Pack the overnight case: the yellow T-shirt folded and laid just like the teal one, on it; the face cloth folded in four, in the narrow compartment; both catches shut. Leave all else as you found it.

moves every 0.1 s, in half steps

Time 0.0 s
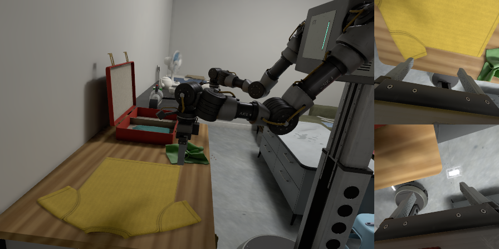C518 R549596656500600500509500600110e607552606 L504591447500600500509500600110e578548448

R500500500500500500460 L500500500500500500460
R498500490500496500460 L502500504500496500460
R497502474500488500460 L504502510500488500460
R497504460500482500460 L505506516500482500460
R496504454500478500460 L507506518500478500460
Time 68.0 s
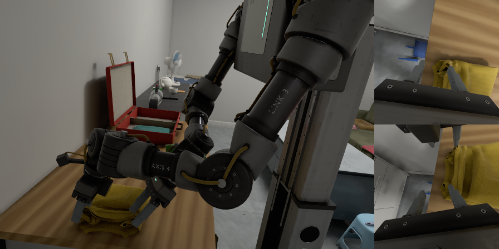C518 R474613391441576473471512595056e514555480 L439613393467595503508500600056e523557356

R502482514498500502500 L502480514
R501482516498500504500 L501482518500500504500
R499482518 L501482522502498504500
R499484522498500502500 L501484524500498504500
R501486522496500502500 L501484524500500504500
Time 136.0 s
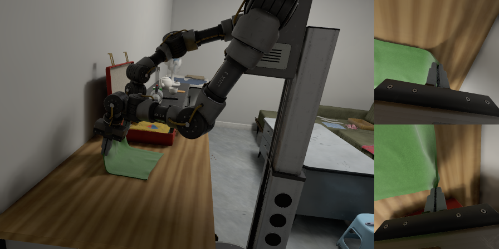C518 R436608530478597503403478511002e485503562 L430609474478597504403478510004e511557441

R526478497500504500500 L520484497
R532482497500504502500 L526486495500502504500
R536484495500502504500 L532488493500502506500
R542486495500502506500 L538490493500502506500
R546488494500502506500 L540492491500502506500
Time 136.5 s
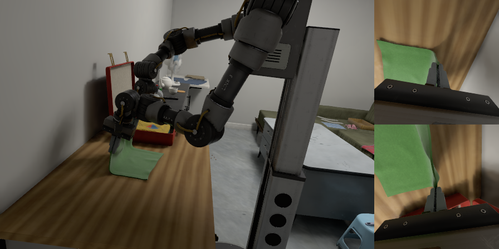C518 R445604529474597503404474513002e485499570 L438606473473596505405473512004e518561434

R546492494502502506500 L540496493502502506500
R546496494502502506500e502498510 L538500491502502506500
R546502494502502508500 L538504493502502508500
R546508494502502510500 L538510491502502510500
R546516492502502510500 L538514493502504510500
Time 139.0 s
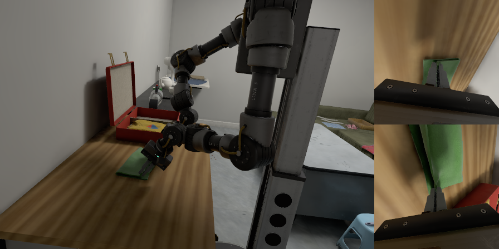C518 R480624524447584509417446514002e497523569 L467624468447585510417447514004e550565411

R502510506500500494508e507508516 L500508498498500494506
R502502504498500492516e509506520 L502500498498500492514
R504496502496500488500e505498518 L502496500496498488500
R506496498497500484500 L506498500497500484500
R508500498497500480500 L512500498497500482500
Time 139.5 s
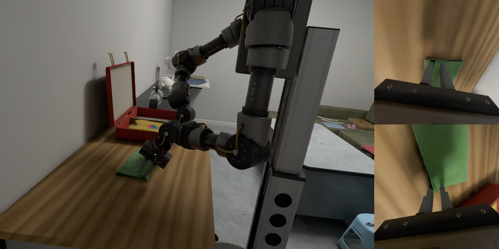C518 R481624525457590507411456515018e498524573 L468624467457590508411456515018e548566413

R512504498497500480500 L518504497497500480500
R516504497497500480500 L520504497497500478500
R518502497497500480500 L520502497497500480500
R516502497497500480500 L520502497497500480500
R516502497497500480500 L520502497497500480500
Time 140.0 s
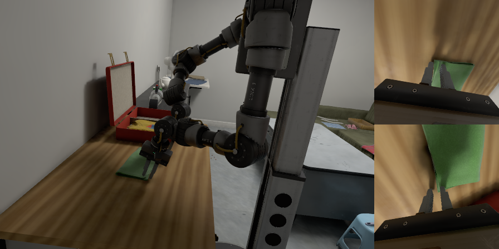C518 R485625524475597504405474516018e498523575 L473625466475597505405474516018e548566417

R516504497497500478500 L520502497497500480500
R516504499497500480500 L520502497497500480500
R516502497497500480500 L520504497495500480500
R516500499497500480518 L520502497497500480522
R510492498498496488500 L514494494
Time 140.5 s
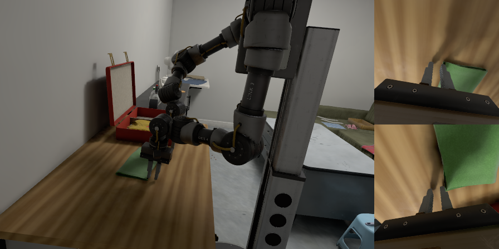C518 R489626523493600501402493516018e497522575 L478626465492600502402492517018e546566422

R504482500500490494500 L510488494500500498500
R500474500502486498500e484476499 L506482492500500504500
R500470500502484500500e484472501 L506480492500500506500
R500468500500482500500 L506478490500500506500
R498466502500482498500 L508476492502500506500
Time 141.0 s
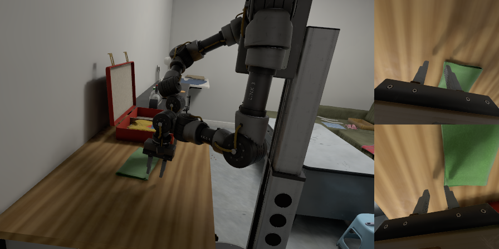C518 R489618523494600501400494502036e494517575 L480620463488599502402488517040e547566416

R498468504502480498500 L508474492502500506500
R498468506502478498500 L506472490502500506500
R500470504502478498500 L506472486502500506500
R498470504502476498500 L506470486502502508500
R500472506500476500500 L506470486502502510500
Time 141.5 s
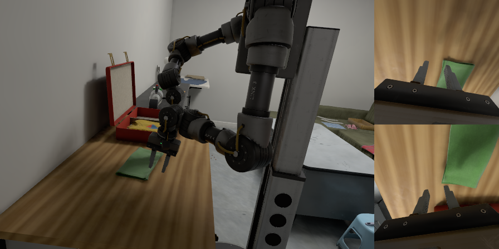C518 R489610524495600501402495481036e491510576 L482613460481598504403481517040e547565407

R498474508498476500500 L505470484502504510500
R498476512498474500500 L507468484504504510500
R498476514500474500500 L507468484504504510500
R499474516500474500500 L505468482504506512500
R497474518498472500500e495466522 L505468480504506512500
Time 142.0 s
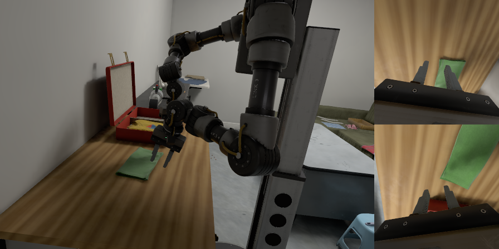C518 R488603528495600499409495458036e490503581 L483604456472596508407471521040e547562394

R497476520498472500500e497466526 L505468480504504512500
R497478524498474502500 L505468480502504512500
R497480528498474502500 L503468480502506512500e490478448
R499480530500474500500 L503470480504506510500e500478454
R499482532500474500500 L507470480504504510500e494474450
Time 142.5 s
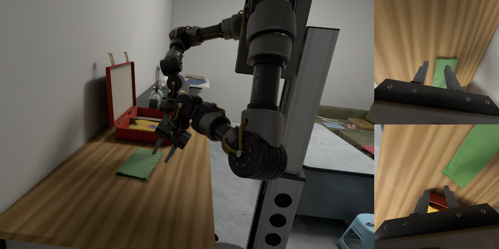C518 R488597535494600496423493437036e490496589 L484596450462592512411460524040e544556380

R499482534500474500500 L505470478504504512500e482464441
R499486534498476500500 L503472478504504510500e478462441
R497488534498476500500 L501472480504504510500e478460445
R499490534498478500500 L501474480502504510500e486462449
R499490534500478500500 L505476482502506510500
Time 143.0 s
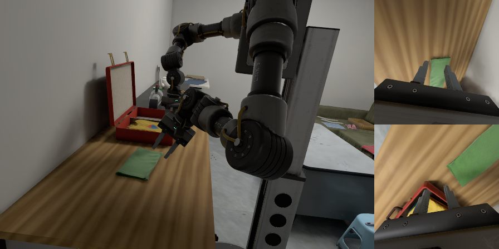C518 R487594544495600494438492422036e494490599 L484588444453587515417451526040e538546365

R499492534500480500500 L505476484504506508500
R499494534500480500500 L505478482504504508500e556502496
R499496532498482502500 L503480482502502508500e576514513
R499496530498484502500 L505484480502502508500e573514518
R499498528500486500500 L501484484502502508500e558506514
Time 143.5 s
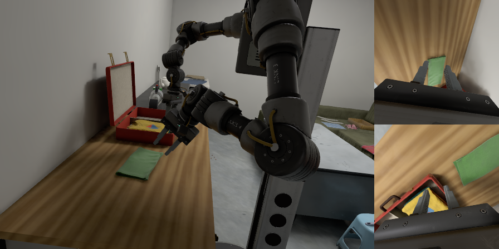C518 R487592553496600492453491412036e499487607 L485583440447583519422444527040e552545363

R499500524500488500500 L498488486500502506500e546500510
R500500514500492500500 L498492490
hold
hold
hold
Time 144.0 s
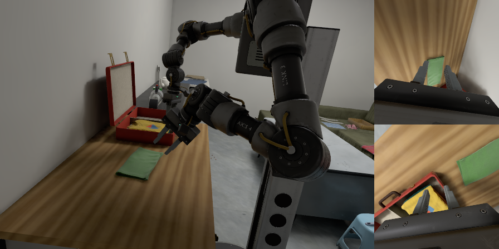C518 R487592555496600492457491410036e500486609 L485581438446582520423443528040e559546365

B500500501
B500500511
B500500527
R498500498 L500500498 B500500545
R498498496 B500500557
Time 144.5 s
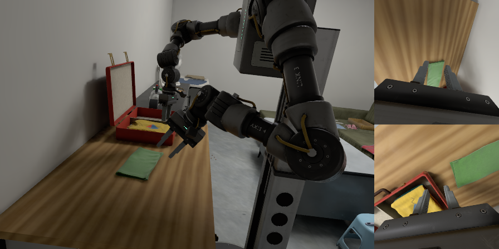C518 R480593546497600492466491406036e492486603 L490581430444582514421443521040e568546364

R498498494 L500500496 B500500564
L502500496 B500500561
L502500500 B500500551
B500500537
B500500518
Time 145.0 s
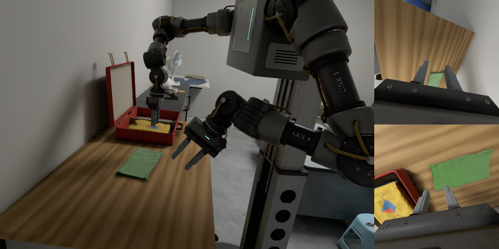C518 R470592526499600492483492402036e469486583 L502581414443582504418443506040e592546365

R500502506
L498500502
R502500502 L498500502
hold
hold
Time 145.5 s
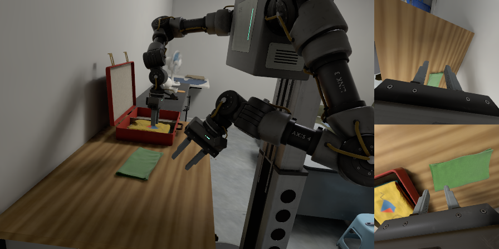C518 R470592527499600491484491402036e469486582 L501581414443582504418443506040e593546365

hold
hold
hold
R500508500e500508500 L500506500e500508500
R500520500e500522500 L500522500e500522500
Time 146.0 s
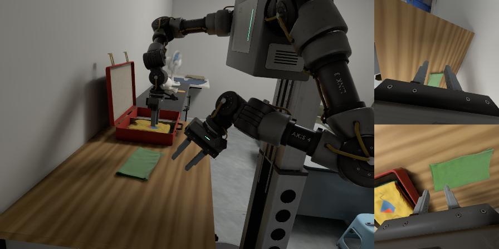C518 R470594527499600491484491402036e469487582 L501582414443582504418443506040e593547365

R500536500e500536500 L500538500e504538504
R500548500e500546500 L500548500e519554529
R500554500e500552498 L500554500e530562549
R500548500e500546500 L502548502e519552531
R500542500e500542500 L502542502e506546510
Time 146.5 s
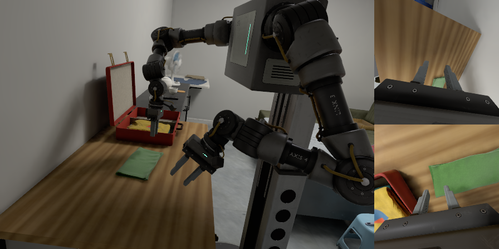C518 R471606527499600491484491402036e469499582 L501595414443582504418443506040e597560372

R500538500e500540500 L500538498e498540496
R500534500e500536502 L500536498e485532475
R500522500e498526502 L500522500e466516447
Le473504461
hold
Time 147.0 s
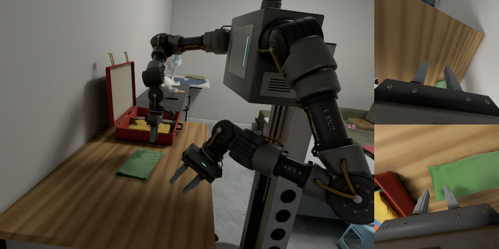C518 R470612527499600491484491402036e469506583 L501601414443582504418443506040e592567365

hold
hold
hold
R498508498498500500506
R496514496
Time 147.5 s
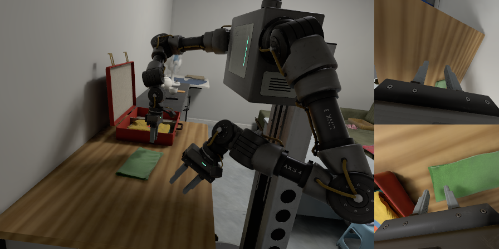C518 R470613527499600491484491402036e469507583 L501601414443582504418443506040e592566365

R496520496498500500500
R494522496496500502500 L500500500
R496524496494500502500
R498526496
R498528498496500500500
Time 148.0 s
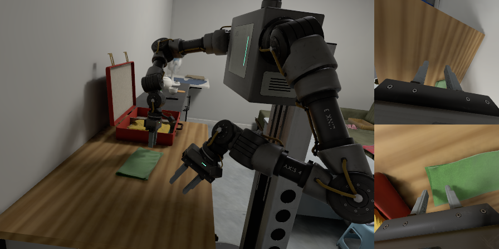C518 R469620526498599487484487402042e470512583 L501601414443582504418443506040e592566364

R500528498
R500524500
R500522500
R500520500
R500518498
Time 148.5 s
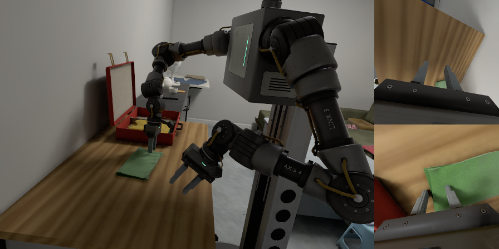C518 R469626525498599487484486402042e471517583 L501601414443582504418443506040e592566364

hold
R500502500
hold
hold
hold
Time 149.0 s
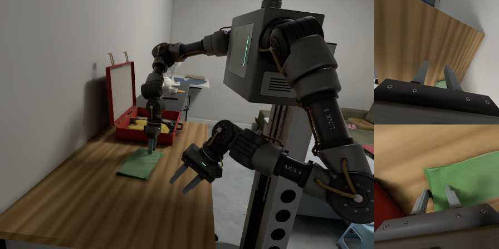C518 R469627525498599487484486402042e471518582 L501601414443582504418443506040e592566364

R500502500
R500504500
R500504500
R500504500
R500506498
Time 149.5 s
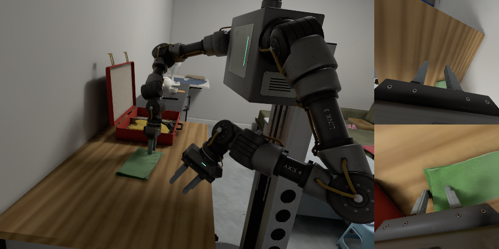C518 R469628525498599486484486402042e472518582 L501601414443582504418443506040e592566365

hold
R500506500
hold
R500504498
R500504496500500500496
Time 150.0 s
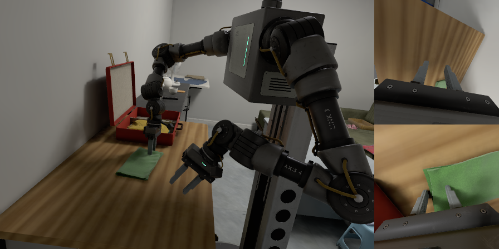C518 R469628525498599487484487402042e471518582 L501601414443582504418443506040e592566365

R500504494
R498504492498500500491
R498502494
R500502494498500500494
R500504494
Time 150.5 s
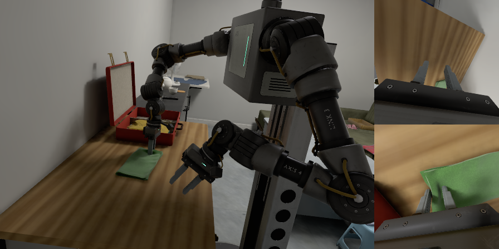C518 R469628524498599486484486402028e471519581 L501601414443582504418443506040e592566365

R500504496500500500497
R500502496
R498504496502500500496
R498504494
R500504496500500500496
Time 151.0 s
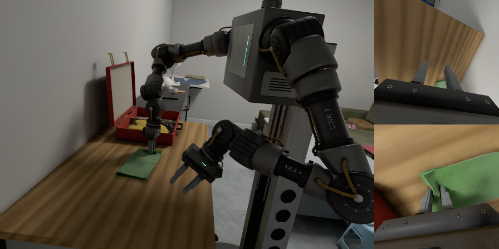C518 R469628522498599486484486402017e471519580 L502601414443582504418443506040e592566365

R500504494
R500504496500500500495
R500504494
R500504496500502498496
hold
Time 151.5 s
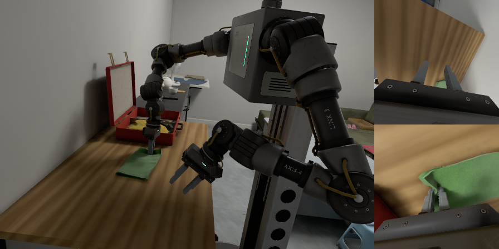C518 R469627521498599486483486402011e471519579 L502601414443582504418443506040e592566365

R500504498500500500494
R500504498502500500494
hold
R500506500500500500500
hold
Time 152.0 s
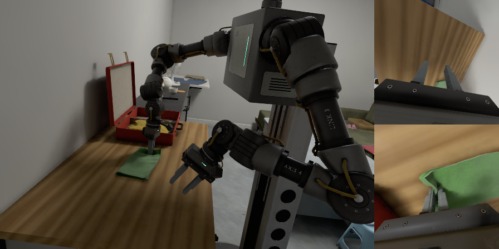C518 R469627521497599486483486402009e470519579 L502601414443582504418443506040e592566365

R500506500
hold
hold
R498492498
R498484494
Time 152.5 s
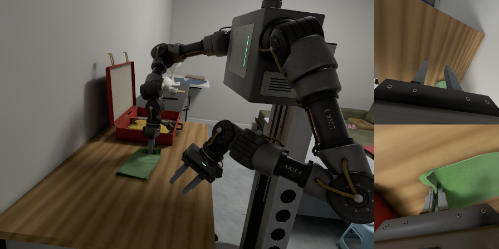C518 R468626521497599486483486402008e470518579 L501601414443582504418443506040e592566365

R498480492502500498500
R498476490
R498470488
R498470486502498500500
R497470484
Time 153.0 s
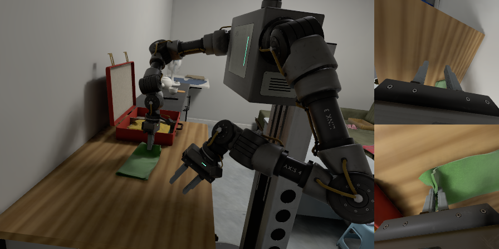C518 R468619518498599488484488402008e468514577 L501601414443582504418443506040e592566364

R497470480504500498500
R495468478506500498500
R495468472506500498500
R495470468508500498500
R493472464510500498500
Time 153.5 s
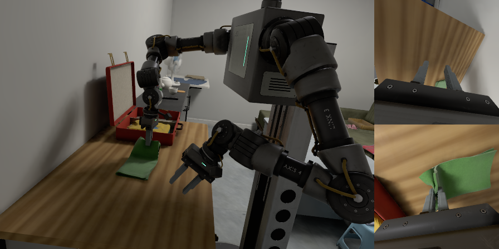C518 R467611510500600494484494402008e464508568 L501601414443582504418443506040e592566365

R495480464510500498500
R493484462510500498500
R493488458510500498500e490486430
R493490456512500498500e493488422
R493494456512500498500e497492424
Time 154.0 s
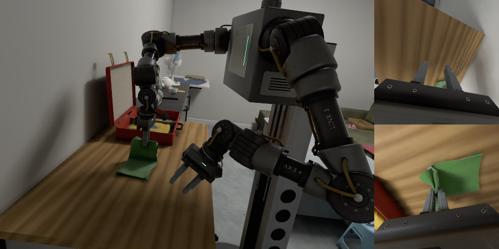C518 R465607500501600504483504401007e461505550 L501601414443582504418443506040e593566365

R491496456512500498500
R491502458512500498500
R493508458510500498500
R495514458510500498500
R493516460510498498500
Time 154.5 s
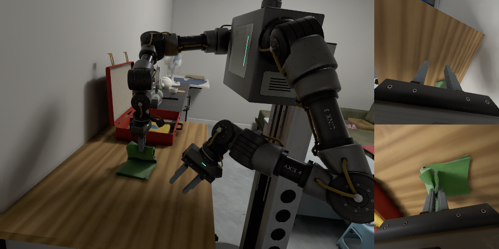C518 R463609488503599513484514402007e463506531 L501601414443582504418443506040e592566365

R493518464510498498500
R495520466510500500500
R497520470510500500500
R497522472508500500500
R497524476506500498500
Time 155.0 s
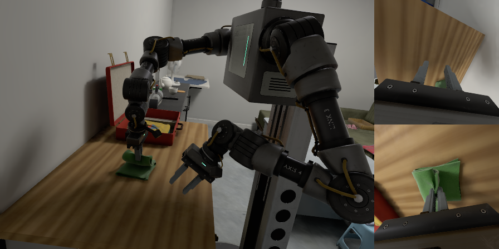C518 R462615479504598522484522404007e468511514 L501601414443582504418443506040e592566365

R495524478506500500500
R497524482506500500500
R497522484506500500500
R498522488506500500500
R498520488506500500500
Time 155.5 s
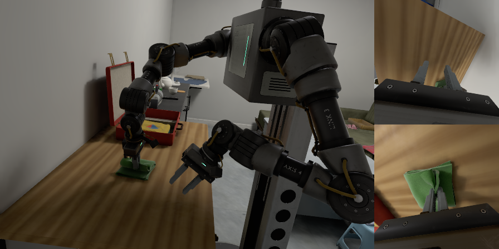C518 R461621475505596527484527405007e475517502 L501601414443582504418443506040e592566365

hold
hold
hold
R500500500
R500502500
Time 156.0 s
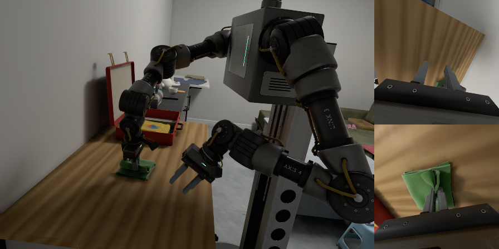C518 R461622474505596527484528405007e478519500 L501601414443582504418443506040e593566365

R500508502498498500500
R500512504494500500507
R498508504494500500500
R496504502494500502513
R498500498494500502500
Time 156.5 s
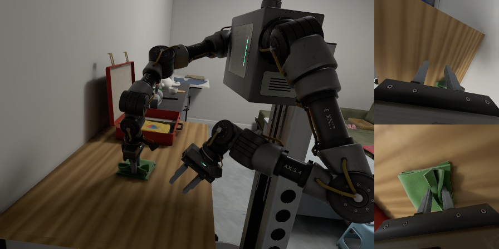C518 R460624475504597523484523404024e476520503 L501601414443582504418443506040e593566365

R498500494492500502500
R496500488490500502500
R497502484490500502500
R497502482492500502500
R497502480492500502500e500510508
